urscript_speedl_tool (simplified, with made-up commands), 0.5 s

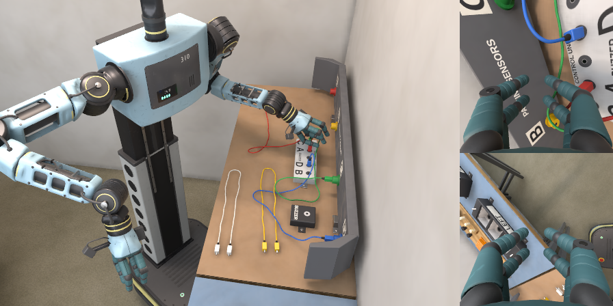R -248 885 546, 15 91 -39, -53 41 75, 22, tips 19 -19 131, 19 19 131, -19 19 131, -19 -19 131. L 316 950 1151, 78 57 -24, -44 79 43, 22, tips 19 19 131, 19 -19 131, -19 -19 131, -19 19 131. Base. Camera 1062, -1 66 75, 100 2 0

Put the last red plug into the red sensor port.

right: speedl(in_tool([-0.002, -0.002, 0.001, 0.00, 0.00, 0.00]), a=5)
right: rq_move(205)
right: set_thumb([0.000, 0.000, 0.000])
right: set_index([0.000, 0.000, 0.000])
right: set_middle([0.000, 0.000, 0.000])
right: set_ring([0.000, 0.000, 0.000])
left: speedl(in_tool([-0.224, 0.229, -0.136, -0.97, 0.21, -0.45]), a=5)
left: rq_move(205)
left: set_thumb([0.000, 0.000, 0.000])
left: set_index([0.000, 0.000, 0.000])
left: set_middle([0.000, 0.000, 0.000])
left: set_ring([0.000, 0.000, 0.000])
set_base([0.000, 0.000, 0.000])
